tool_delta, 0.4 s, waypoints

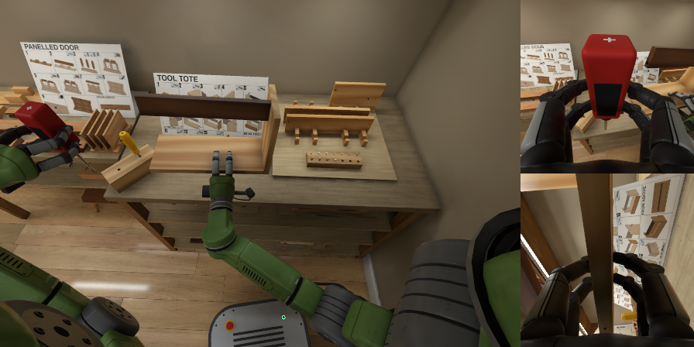R -112 571 439, -6 0 100, -13 99 -1, 9, tips 19 -12 146, 18 13 145, -18 13 145, -18 -11 146. L -428 377 347, 20 35 92, 98 0 -21, 34, tips 19 25 146, 18 -26 145, -18 -26 145, -18 25 146. Base. Camera 1560, 0 83 55, 100 0 0

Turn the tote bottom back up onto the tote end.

R474512497499496554491t500533478i499454463m499452461r499545465 L500500500500500500485t500462480i500551469m500549470r500451469
